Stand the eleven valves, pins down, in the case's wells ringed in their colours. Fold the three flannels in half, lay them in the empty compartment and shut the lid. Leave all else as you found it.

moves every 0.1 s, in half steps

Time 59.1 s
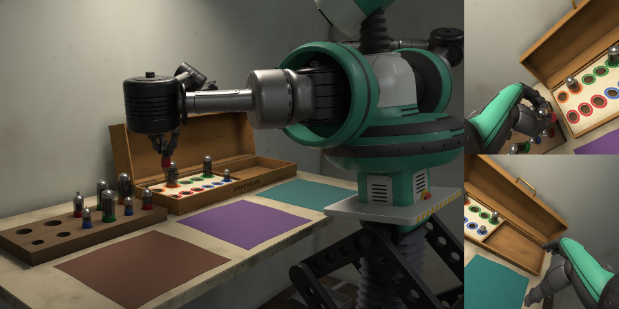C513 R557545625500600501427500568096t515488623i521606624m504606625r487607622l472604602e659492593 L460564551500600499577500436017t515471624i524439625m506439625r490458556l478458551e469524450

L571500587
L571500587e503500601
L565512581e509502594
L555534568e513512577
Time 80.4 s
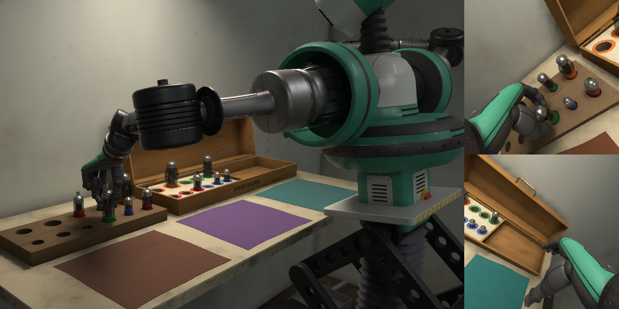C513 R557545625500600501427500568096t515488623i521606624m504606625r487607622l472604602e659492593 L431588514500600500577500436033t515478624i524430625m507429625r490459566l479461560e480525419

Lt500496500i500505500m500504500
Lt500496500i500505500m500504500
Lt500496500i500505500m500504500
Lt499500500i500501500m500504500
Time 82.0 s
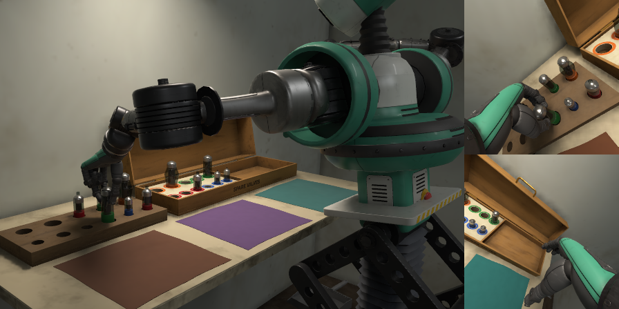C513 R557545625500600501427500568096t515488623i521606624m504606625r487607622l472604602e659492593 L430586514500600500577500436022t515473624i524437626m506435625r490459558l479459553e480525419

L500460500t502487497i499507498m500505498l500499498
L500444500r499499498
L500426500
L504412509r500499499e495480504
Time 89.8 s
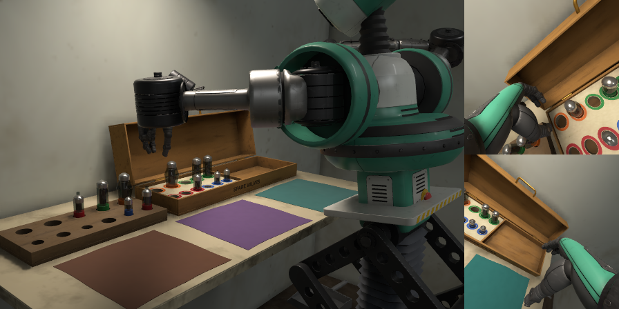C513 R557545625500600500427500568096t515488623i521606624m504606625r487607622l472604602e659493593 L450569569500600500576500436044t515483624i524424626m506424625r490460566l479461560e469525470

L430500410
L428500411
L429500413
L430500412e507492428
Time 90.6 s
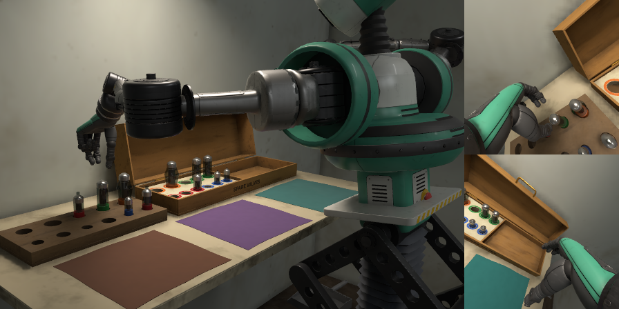C513 R557545625500600500427500568096t515488623i521606624m504606625r487607622l472604602e659492593 L420569533500600500576500435044t515483624i524424626m506424625r490460566l479461560e471524439

L435508417
L449526437
L468548459
L485564480
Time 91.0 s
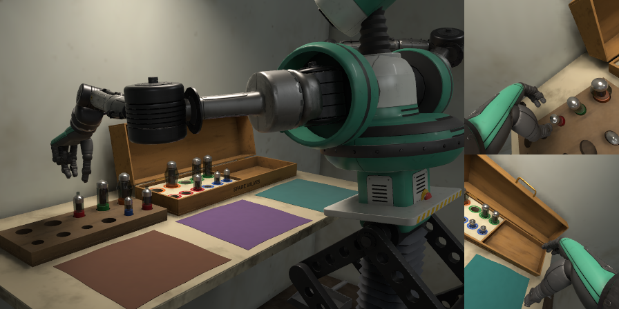C513 R557545625500600501427500568096t515488623i521606624m504606625r487607622l472604602e659492593 L410576521500600500576500435044t515483624i524424626m506424625r490460566l479461560e473525433

L495570493e502512499
L500566500e500508504
L502554499
L502540499
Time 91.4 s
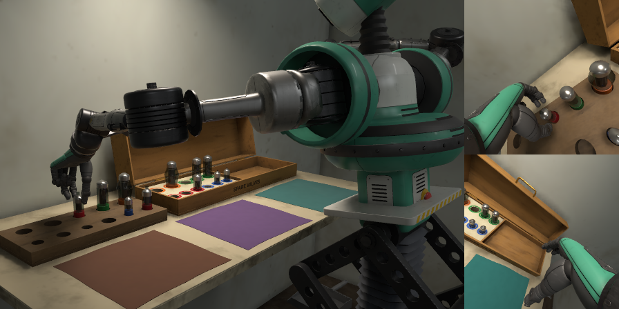C513 R557545625500600501427500568096t515488623i521606624m504606625r487607622l472604602e659492593 L410589521500600500576500436044t515483624i524424626m506424625r490460566l479461560e473527433

L503530501
L501516502
hold
hold
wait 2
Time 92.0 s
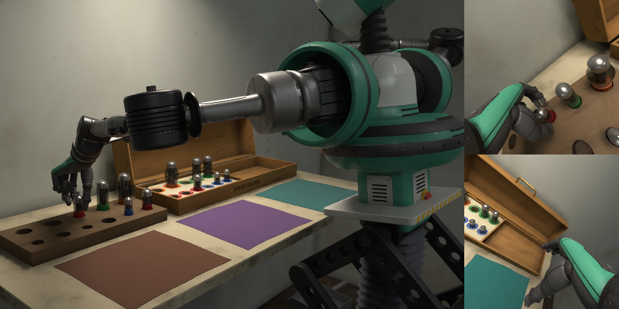C513 R557545625500600501427500568096t515488623i521606624m504606625r487607622l472604602e659492593 L410592521500600500577500436044t515483624i524424626m506424625r490460566l479461560e473529434

L501498497t500497500i499503500m500502500
L500500496t500495500i499506500m500504500
Lt500495500m500504500
Lt500495500i500506500m500504500
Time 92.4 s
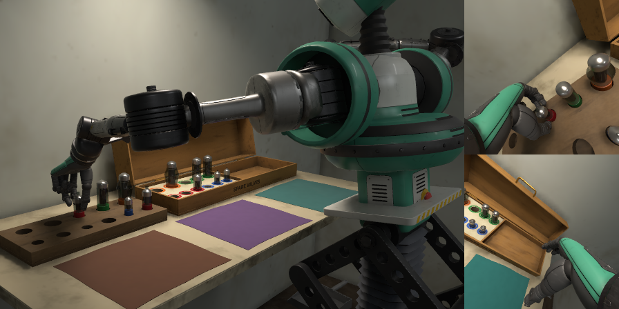C513 R557545625500600501427500568096t515488623i521606624m504606625r487607622l472604602e659492593 L410592520500600500577500436035t515478624i523429626m506428625r490460566l479461560e473528433

Lt500496500i500506500m500504500
L500498500t500496500i500506500m500504500
Lt500496500i500506500m500504500
Lt500496500i500506500m500504500
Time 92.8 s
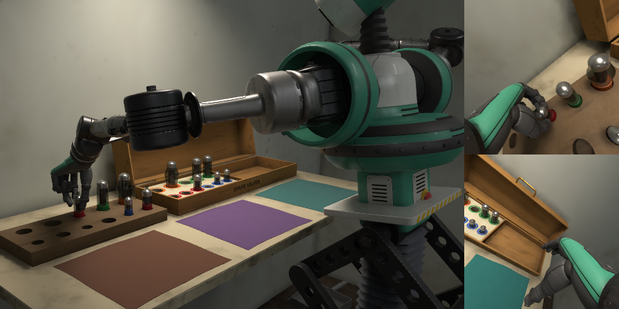C513 R557545625500600501427500568096t515488623i521606624m504606625r487607622l472604602e659492593 L410592520500600500577500436024t515473625i523437626m506433625r490460566l479461560e473528433

Lt500495500i500506500m500504501
Lt501500500i500501500m500504501
Lm500505500
Lt500500499m500506499
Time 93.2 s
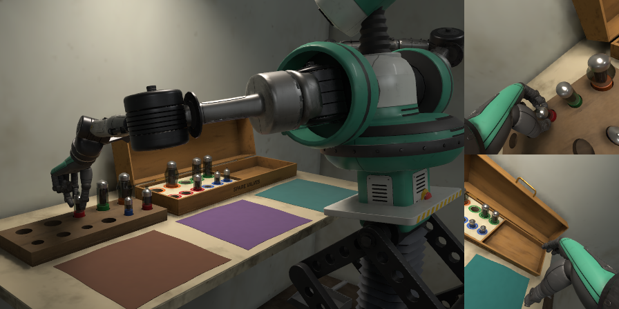C513 R557545625500600501427500568096t515488623i521606624m504606625r487607622l472604602e659492593 L410592520500600500577500436021t515474625i524438626m506439626r490460566l479461560e473528433

Li500501499m500506499
Lt500498500i500503499m501500500
Lt501492499i500504499m500501499
Lt501487497i499506498m500503498r500500497l501499498
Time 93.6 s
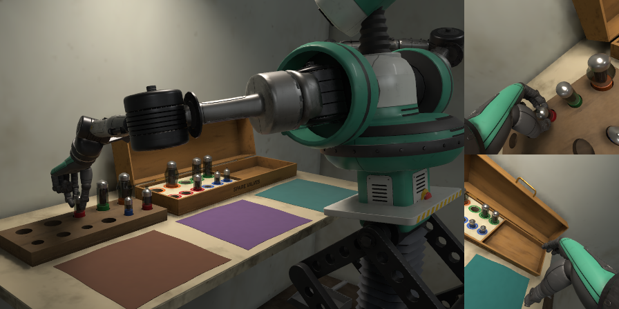C513 R557545625500600501427500568096t515488623i521606624m504606625r487607622l472604602e659492593 L410592520500600500577500436019t515473625i524439626m506440625r490460566l479461559e473528433

Lt501487497m499505498
Lt501489497i499506498r500500497l501500497
L500498500r500500497l500500497
L500486500m500504498
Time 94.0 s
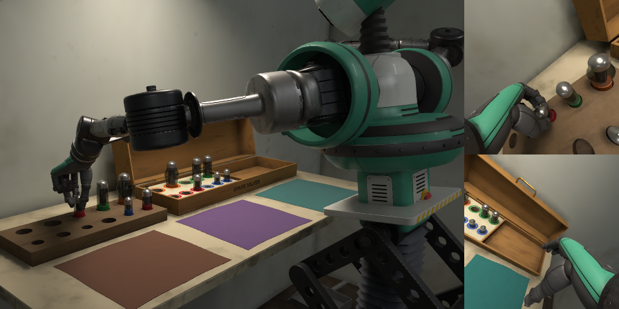C513 R557545625500600501427500568096t515488623i521606624m504606625r487607622l472604602e659492593 L410592520500600500577500436017t515472624i524439625m506441625r490460562l479461556e473528433

L500474500i499507498r500500497l500500498
L500462500r500500497l500499498
L500452500
L500436500r500499497l500499498
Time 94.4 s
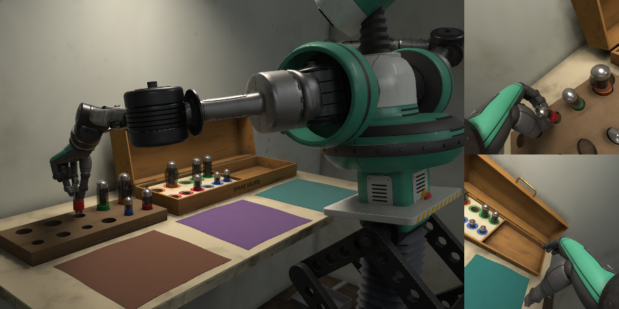C513 R557545625500600501427500568096t515488623i521606624m504606625r487607622l472604602e659492593 L410583520500600500576500436017t515472624i524439625m506441625r490460559l479460553e473527432

L503420501
L510406509
L526408520t501490498r499499499l500499499
L551436539
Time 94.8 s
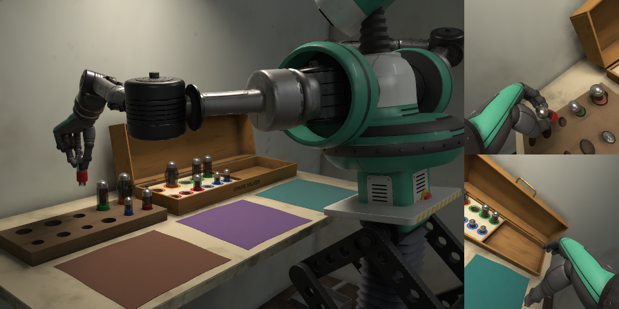C513 R557545625500600501427500568096t515488623i521606624m504606625r487607622l472604602e659492593 L414565523500600500576500435017t515472624i524439625m506441625r490458557l478459552e473523432

L574468558e494488516
L584490566t501489497r500498499
L587496568t501487497i498507498l500500499
L588500565t501486496i498508498m500505498
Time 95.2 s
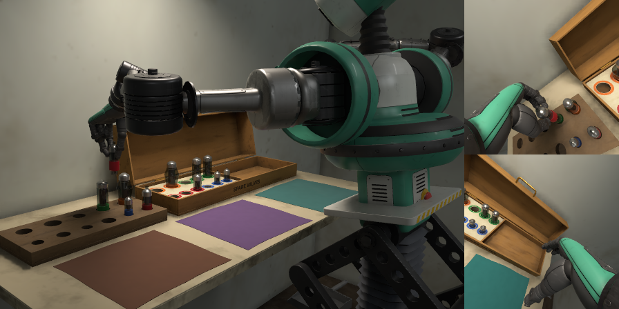C513 R557545625500600501427500568096t515488623i521606624m504606625r487607622l472604602e659492593 L432563536499600499576500436017t515472624i524439625m506441625r490457556l478458551e471522437

L586500566t501485496
L586500566502500499500i498509497e488498549
L589500567e488496555
L588498565e490498559
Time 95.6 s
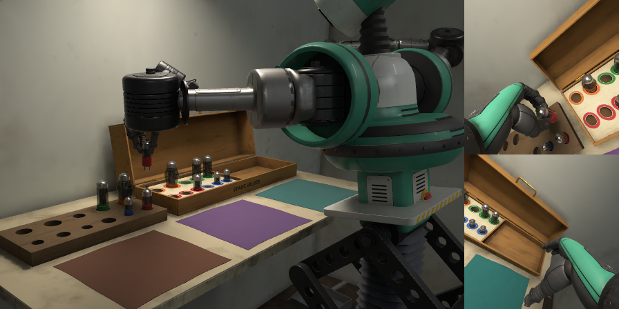C513 R557545625500600501427500568096t515488623i521606624m504606625r487607622l472604602e659492593 L448563548500600500577500436017t515472624i523439626m506441625r490456556l478458551e469522446

L588498565e492502568
L586502566e495502571
L583510563t502487497i499508497e499504574
L567534550t502486496i499509497
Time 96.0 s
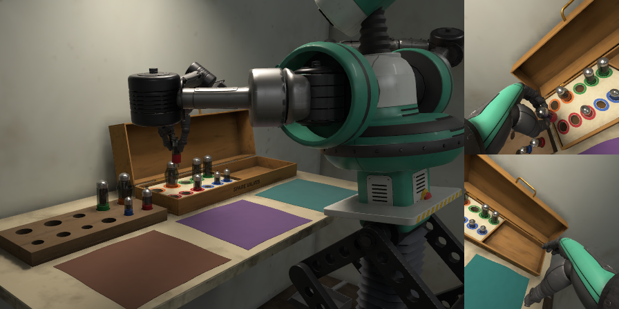C513 R557545625500600501427500568096t515488623i521606624m504606625r487607622l472604602e659492593 L468565563499600500577500436017t515472624i524439625m506441625r490456556l478458551e468522461

L546560533t501490498i499507498m500503499
L522572517
L508572503
L501556497
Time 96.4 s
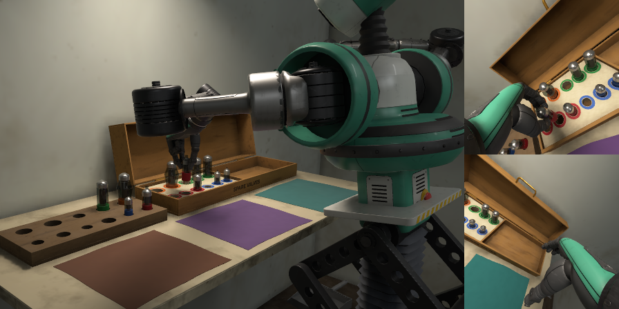C513 R557545625500600501427500568096t515488623i521606624m504606625r487607622l472604602e659492593 L472578566500600500577500436018t515472625i524439626m506441625r490456556l478458551e469529467

L499536498
L500516500
hold
hold
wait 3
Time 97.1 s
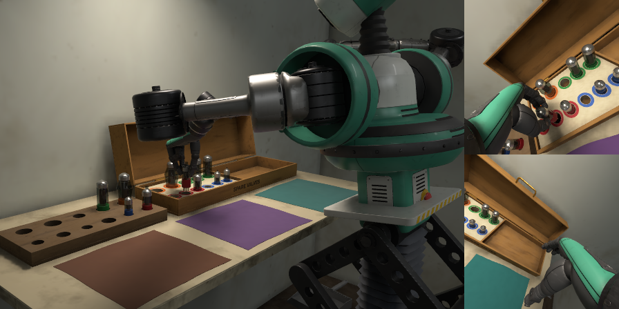C513 R557545625500600501427500568096t515488623i521606624m504606625r487607622l472604602e659493593 L472582566500600500577500436018t515472625i524439626m506441625r490456556l478458551e469531466

L500498500
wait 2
L500504500
L498512501e500498500
L498516501
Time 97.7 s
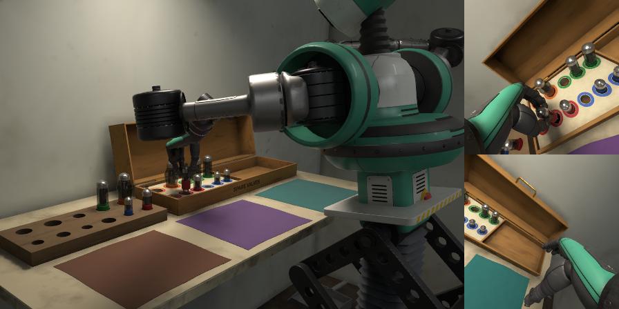C513 R557545625500600501427500568096t515488623i521606624m504606625r487607622l472604602e659492593 L472584566500600500577500436018t515472625i524439626m506441625r490456556l478458551e469531467

L500514500
L501516497
L499514498
L500514500
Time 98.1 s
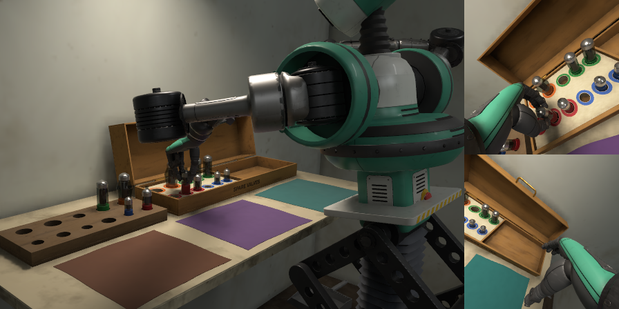C513 R557545625500600501427500568096t515488623i521606624m504606625r487607622l472604602e659492593 L472587566500600500577500436018t515472625i524439626m506441625r490456556l478458551e469532466

L500514500
L500514500
L500514500
L502514499
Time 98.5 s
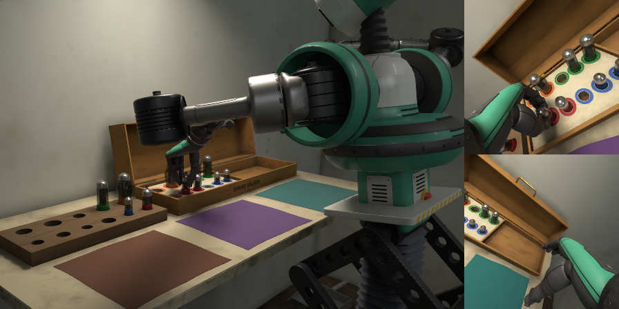C513 R557545625500600501427500568096t515488623i521606624m504606625r487607622l472604602e659492593 L472590566500600500577500436018t515472625i524439626m506441625r490456556l478458551e470533467

L502512499
hold
L500502500
hold
hold
